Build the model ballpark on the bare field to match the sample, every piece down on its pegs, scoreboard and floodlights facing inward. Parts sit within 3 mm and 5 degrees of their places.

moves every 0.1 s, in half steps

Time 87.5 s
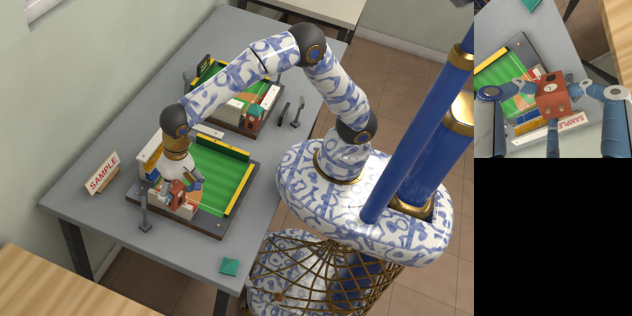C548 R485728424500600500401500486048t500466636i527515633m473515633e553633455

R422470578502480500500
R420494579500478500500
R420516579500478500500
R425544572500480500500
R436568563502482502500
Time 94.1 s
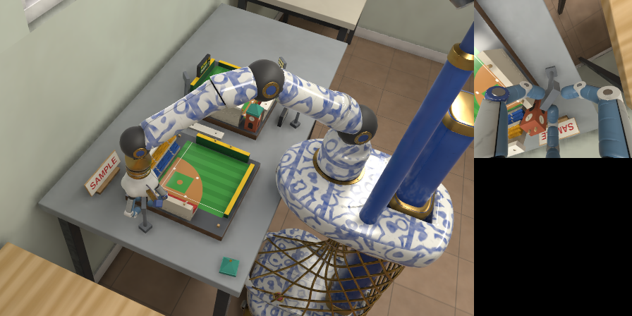C548 R465749422501600500401501487029t500478632i519511633m481511632e534656450

R500514500
R502510500
hold
hold
hold
Rt500505500i496498500m504498500
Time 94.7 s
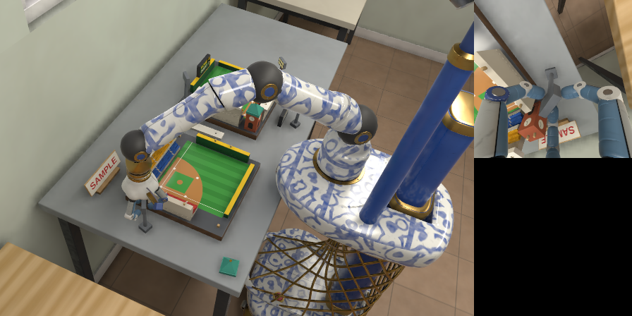C548 R465752422500600500401500487029t500478632i519511633m481511632e534657450

hold
Ri496498500m504498500
Rt500503500i496497500m504498500
Rt500503500i496497500m504497500
Rt500498500i495497500m504497500
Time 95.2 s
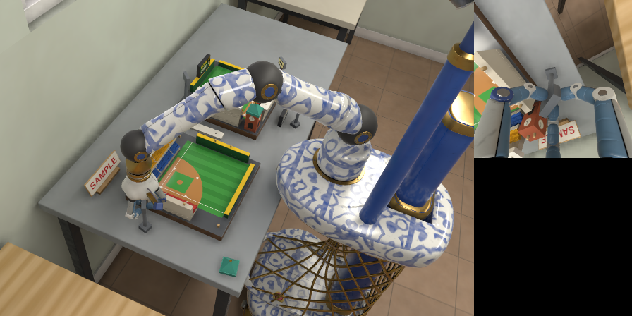C548 R465752422500600500401500487018t500483632i515509633m486509633e534657450

Ri500500499m504497500
Rm505497500
Rt500501500i499499499m500499499
Rt500504499i495497498m502499498
Rt500506497i492495496m503497496
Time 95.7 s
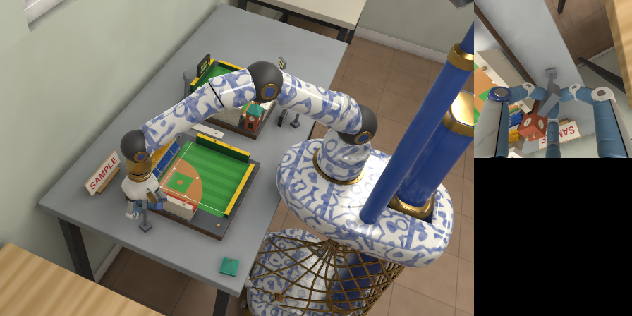C548 R465752422500600500401500487014t500481633i512507632m490506632e534657450

Rt500506497i493495496m506496496
Rm505496496
Rt500506497i497496498m504495497
hold
Rm502495498
hold
